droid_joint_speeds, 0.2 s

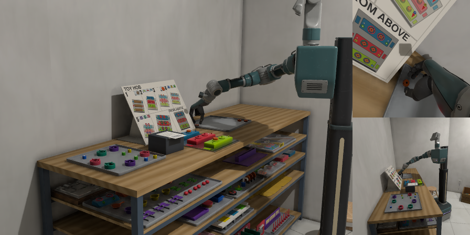R joints 62 52 -77 91 38 -65 70, 622 -272 31, -1 -1 -100, 93 -37 -1, 31, tips 15 24 124, 23 70 126, 7 70 125, -10 40 66, -21 39 60. Torso joints 688. Base. Camera 139 1825 484, 27 -94 -20, -96 -28 0

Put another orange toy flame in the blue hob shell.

[-0.08, -0.05, -0.01, -0.08, -0.08, 0.08, 0.04, 0.68, 0.000, 0.000, 0.000, 0.000, 0.000, 0.000, 0.000, 0.000, 0.000, 0.000, 0.000, 0.000, 0.000, 0.000, 0.000, 0.000, 0.000, 0.000, 0.00]
